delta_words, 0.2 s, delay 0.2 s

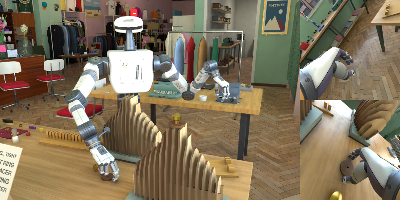R -194 623 1054, 1 100 -1, 78 -1 -63, 71, tips 15 4 124, 24 90 125, 7 89 125, -10 40 66, -21 39 59. L 451 431 1659, 0 100 0, -65 0 76, 23, tips 15 -28 124, 23 -66 126, 6 -66 125, -10 -40 66, -22 -39 60. Base. Camera 637, 0 26 97, 100 1 0

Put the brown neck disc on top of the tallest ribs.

R down 3 tipaway 0 close 13t500506500i500491500m500494500r500500500l500500500 L near 1 open 1t500501500i499500500m500500500r500500501l500500500 B500500500
